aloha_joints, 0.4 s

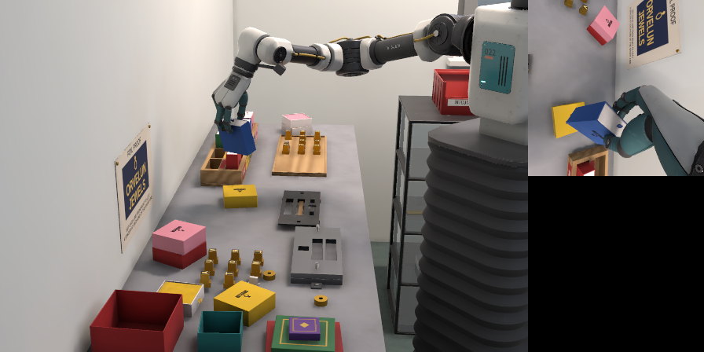R joints 10 72 100 63 -79 -10, 423 -561 232, -20 -31 -93, 94 22 -27, 31, tips 15 24 124, 24 70 125, 6 70 125, -11 43 56, -22 42 51. Torso joints 387. Base. Camera 1414 975 738, -55 -77 -34, -81 58 0
[0.172, 1.253, 1.748, 1.092, -1.386, -0.175, 0.32, 0.015, 0.024, 0.124, 0.024, 0.070, 0.125, 0.006, 0.070, 0.125, -0.011, 0.043, 0.056, -0.022, 0.042, 0.051, 0.387, 0.000, 0.000, 0.000]

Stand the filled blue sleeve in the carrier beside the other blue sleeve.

[0.172, 1.254, 1.748, 1.093, -1.385, -0.175, 0.17, 0.015, 0.037, 0.122, 0.022, 0.063, 0.124, 0.006, 0.064, 0.124, -0.010, 0.042, 0.056, -0.022, 0.042, 0.051, 0.387, -0.042, -0.053, -0.001]
